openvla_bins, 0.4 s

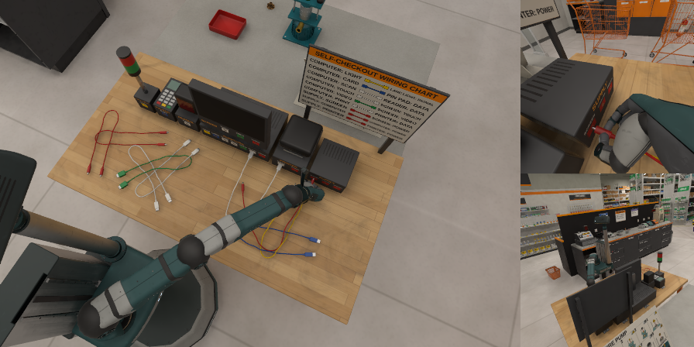R 201 42 1275, -3 -37 93, 85 48 21, 1, tips 19 34 107, 19 54 108, 6 46 62. Base. Camera 2088, 0 -35 -94

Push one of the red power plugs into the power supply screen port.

128 127 127 128 128 128 0 128 128 128 128 128 128 128 128 128 128 128 128
